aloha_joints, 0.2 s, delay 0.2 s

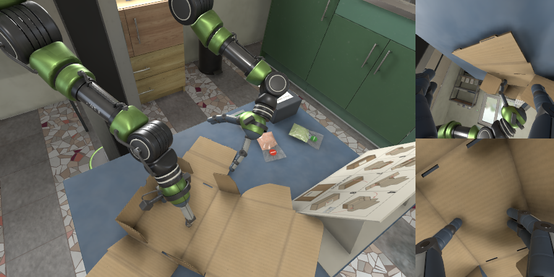R joints -26 22 50 -19 -34 -152, 590 5 19, 0 0 -100, -99 -16 0, 80, tips 0 -50 146, 12 46 147, -12 47 147. L joints 24 14 54 60 -73 148, 487 212 62, -26 -78 -58, 97 -19 -17, 126, tips 0 89 137, 12 -88 138, -12 -88 138. Torso joints 759. Base. Camera 852 -83 640, -53 36 -77, 53 85 3
[0.422, 0.248, 0.939, 1.049, -1.272, 2.579, 1.00, 0.000, 0.089, 0.137, 0.012, -0.088, 0.138, -0.012, -0.088, 0.138, -0.452, 0.383, 0.866, -0.326, -0.597, -2.645, 0.63, 0.000, -0.050, 0.146, 0.012, 0.046, 0.147, -0.012, 0.047, 0.147, 0.759, 0.000, 0.000, 0.000]

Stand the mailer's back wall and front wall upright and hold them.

[0.422, 0.245, 0.947, 1.048, -1.274, 2.583, 1.00, 0.000, 0.089, 0.137, 0.012, -0.089, 0.138, -0.012, -0.088, 0.138, -0.486, 0.316, 0.954, -0.437, -0.662, -2.462, 0.63, 0.000, -0.050, 0.145, 0.012, 0.046, 0.147, -0.012, 0.047, 0.147, 0.759, 0.000, 0.000, 0.000]
